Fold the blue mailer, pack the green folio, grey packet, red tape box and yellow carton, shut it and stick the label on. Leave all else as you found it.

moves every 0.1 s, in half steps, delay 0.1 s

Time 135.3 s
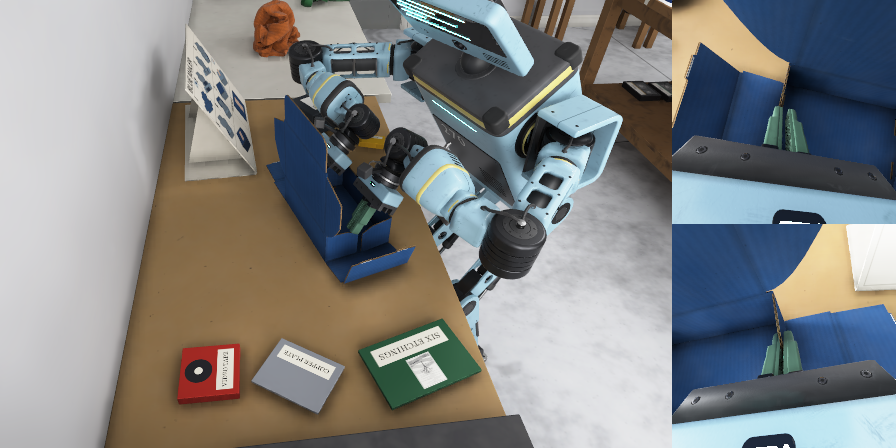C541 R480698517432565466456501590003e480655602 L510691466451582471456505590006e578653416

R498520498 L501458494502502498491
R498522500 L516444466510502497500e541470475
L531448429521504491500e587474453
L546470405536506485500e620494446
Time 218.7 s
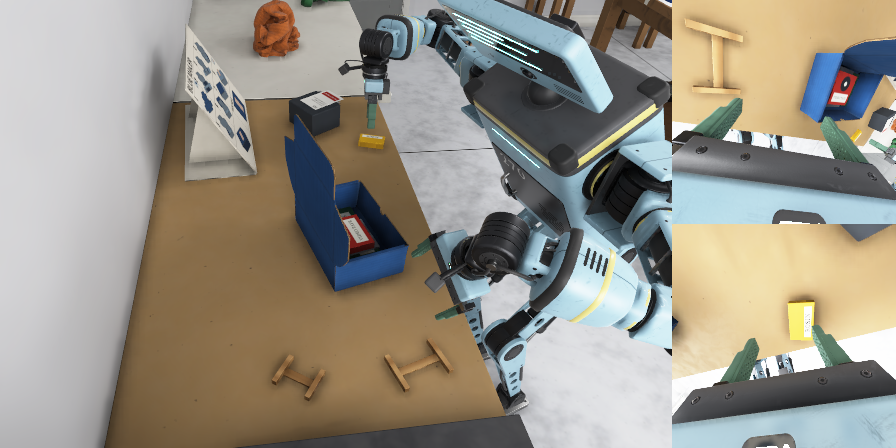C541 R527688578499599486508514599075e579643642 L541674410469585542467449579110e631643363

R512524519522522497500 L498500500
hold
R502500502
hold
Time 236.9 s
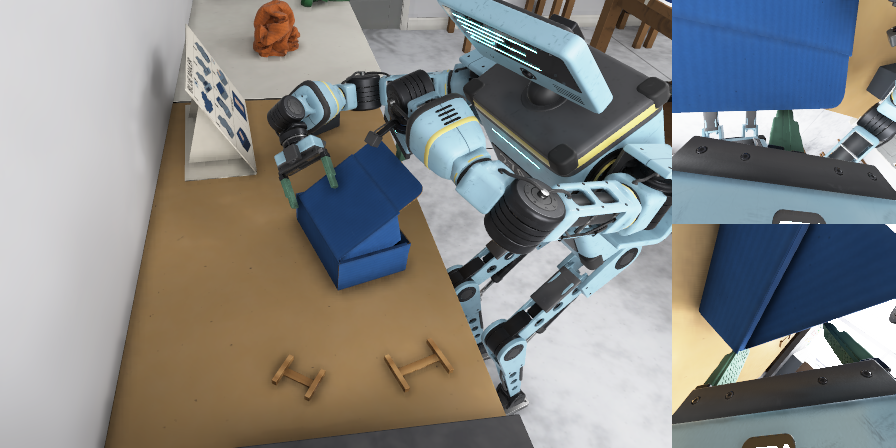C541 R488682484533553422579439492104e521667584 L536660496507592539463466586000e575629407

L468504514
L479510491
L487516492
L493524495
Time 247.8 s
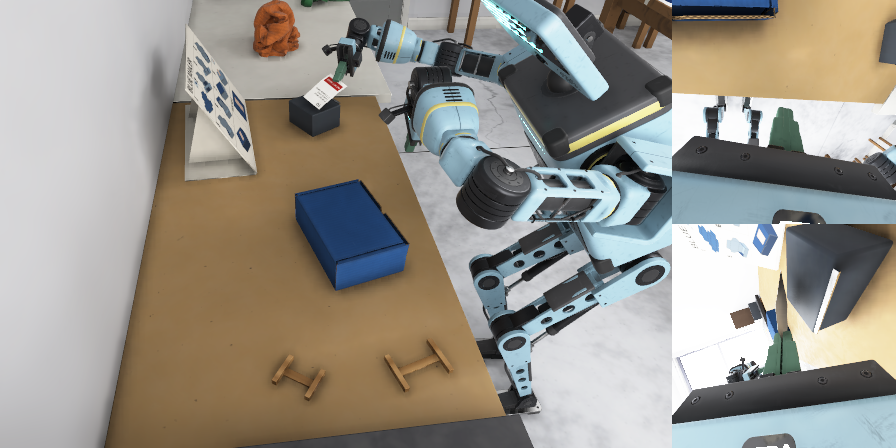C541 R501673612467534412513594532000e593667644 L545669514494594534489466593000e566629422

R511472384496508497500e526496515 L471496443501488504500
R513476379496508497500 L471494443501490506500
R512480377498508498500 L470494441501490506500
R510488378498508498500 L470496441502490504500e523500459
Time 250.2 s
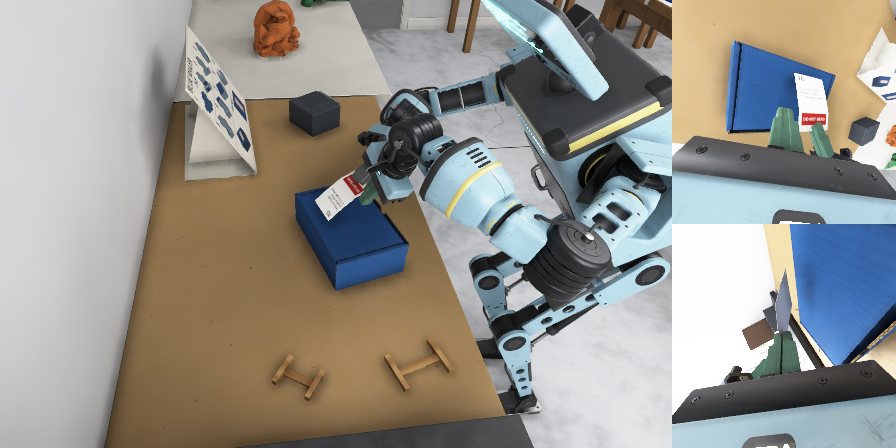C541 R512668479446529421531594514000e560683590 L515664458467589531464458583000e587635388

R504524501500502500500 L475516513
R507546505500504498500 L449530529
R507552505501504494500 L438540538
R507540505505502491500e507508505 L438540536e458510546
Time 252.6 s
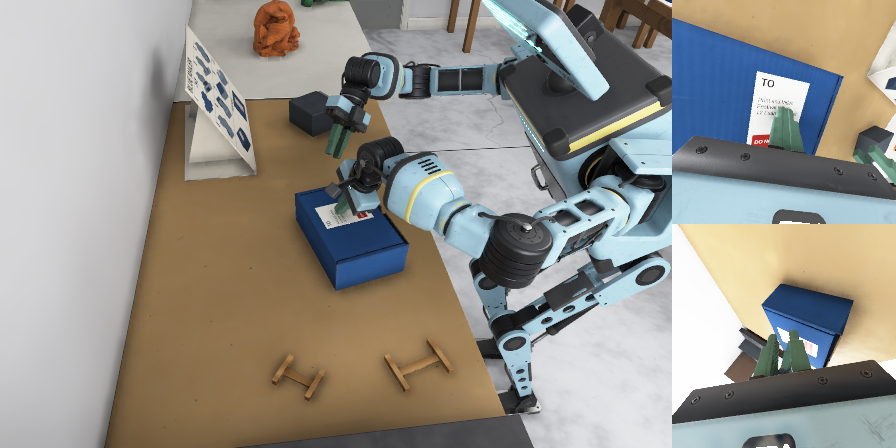C541 R497672513468566432571565529016e559669604 L503687478467589532465457583000e573644402

R500500498 L536480515
L549490520
L538516515
L517528508
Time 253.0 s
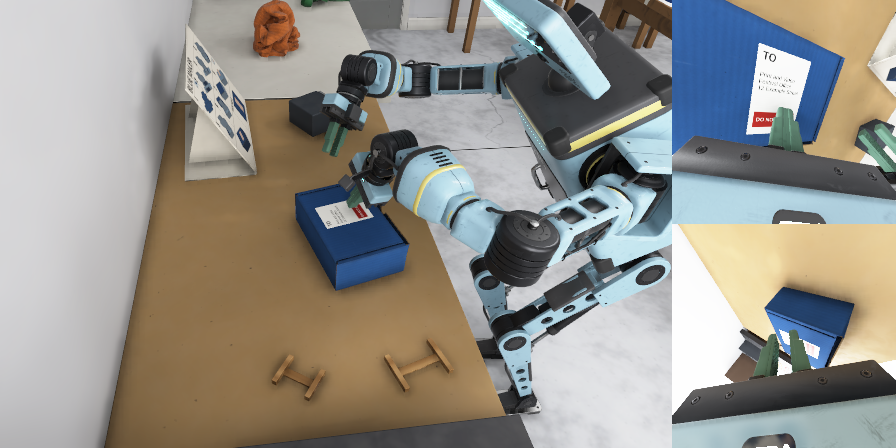C541 R497672513468567432571564530016e559668604 L511684481467589532465457583000e575641400

L504524501
hold
hold
hold
R489490507500500500540 L500488500
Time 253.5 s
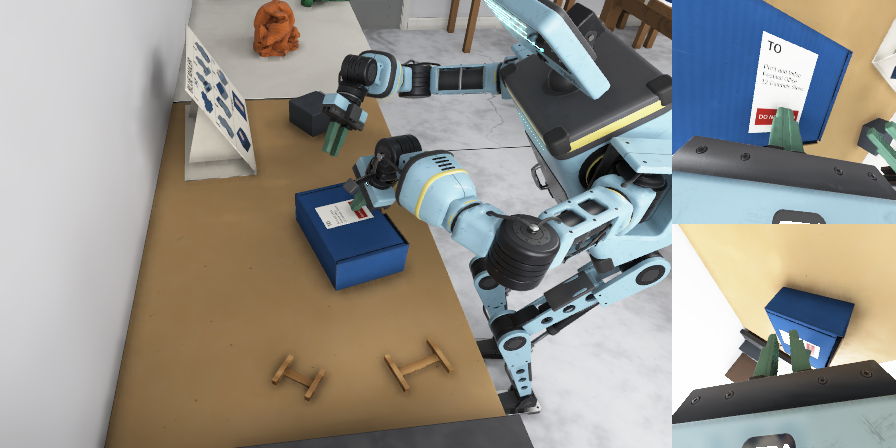C541 R497672513468567432571564530016e559668604 L512687481467589532465457583000e575642400

R480480517500500500540 L503468494500500498540
R478474519500500500540 L515448460500500500540
R478476519500500500540 L528442422500500500540e549474443
R478474517500500500540 L536440403500502500540
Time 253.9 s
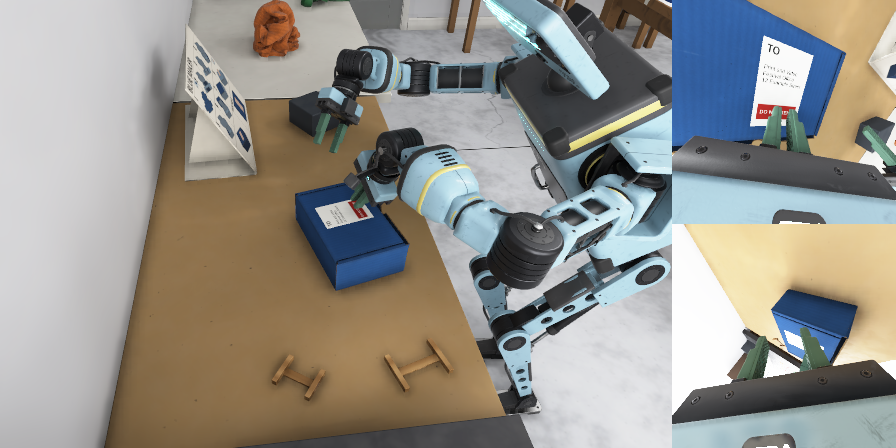C541 R493669516468567432571564530052e558666604 L513681478468589532465457583016e577640397

R478476519500500500540 L538442400500502500540
R478474519500500500529 L536442403500500500540
R480478519 L535446409500500498540
R487486512 L523466443500500498536
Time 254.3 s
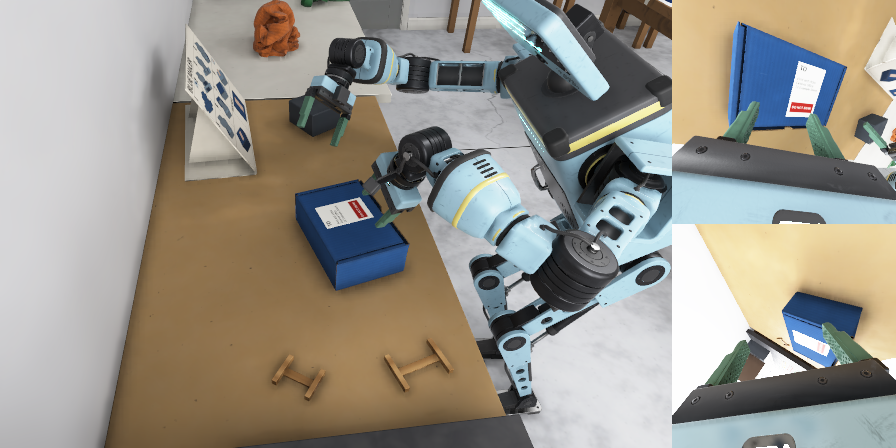C541 R489663520468566432571564530109e557662603 L521668457467589532465457583074e591637384

L507490479
hold
L498500500498500500500
L500500500
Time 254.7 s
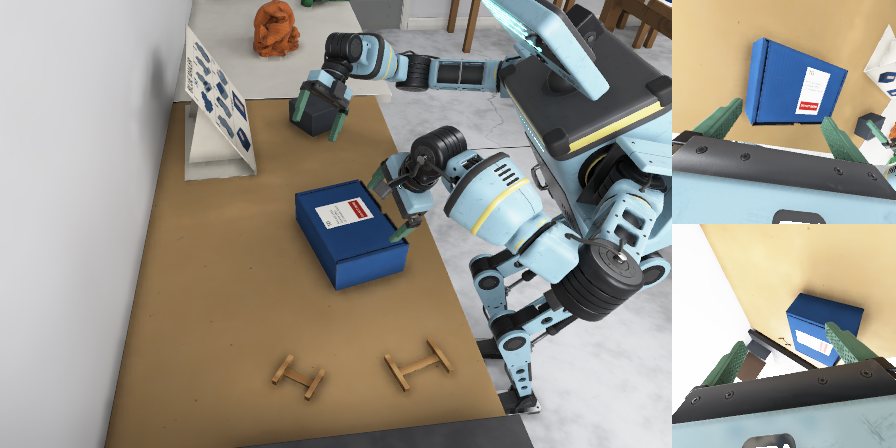C541 R487661522468566432571564530110e557661602 L523664449468589532465457583110e596637380

hold
hold
hold
hold
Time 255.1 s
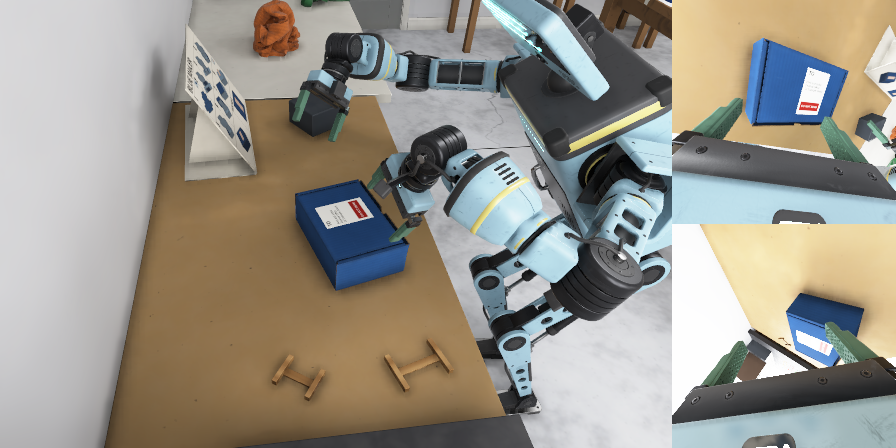C541 R487661522468566432571564530110e557661602 L523664449468589532465458584110e596636380

hold
hold
hold
hold
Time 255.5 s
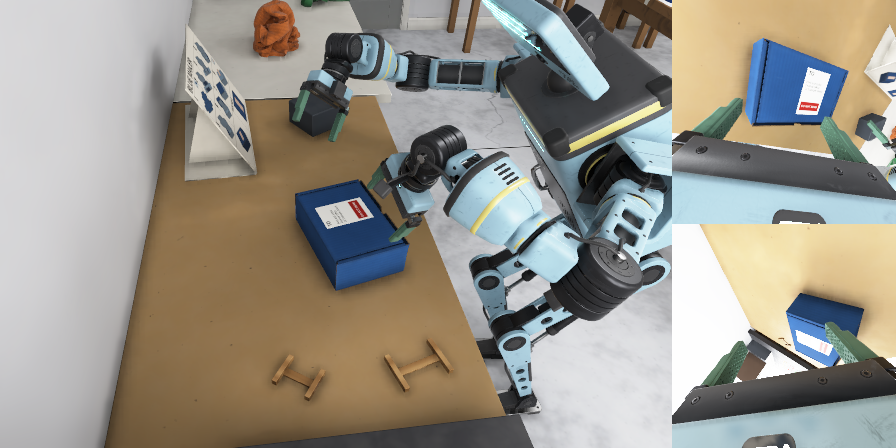C541 R487661522468566432571564530110e557661603 L523664449468589532465458584110e596636380

hold
hold
hold
hold
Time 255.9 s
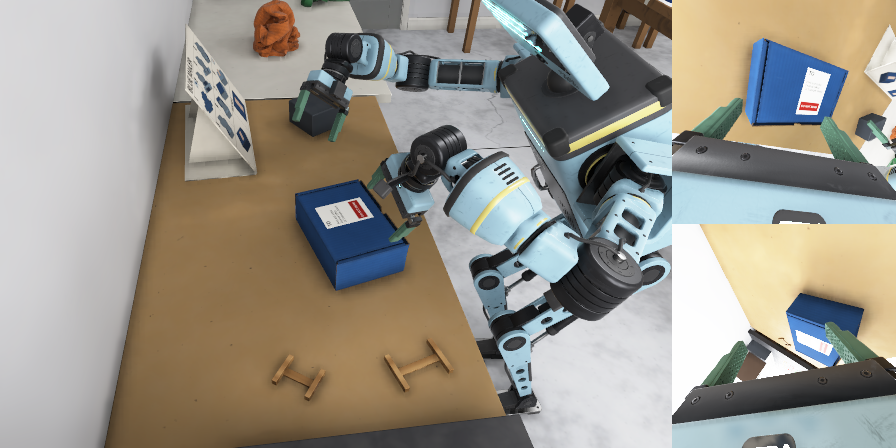C541 R487661522468566432571564530110e557661603 L523664449468589532465458584110e596636380

done
